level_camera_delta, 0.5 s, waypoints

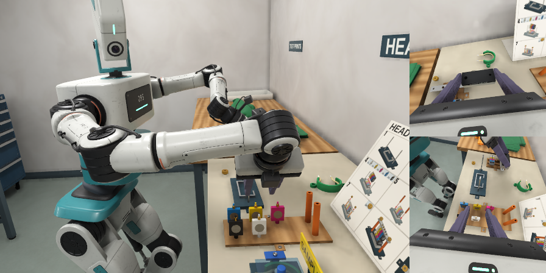R 115 338 623, 0 75 66, 100 0 0, 48. L 236 364 951, 78 63 -2, -2 0 -100, 95. Base. Camera 489, -2 30 95, 100 6 0

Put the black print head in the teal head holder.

R500500500 L393473431500499500490 B500500500
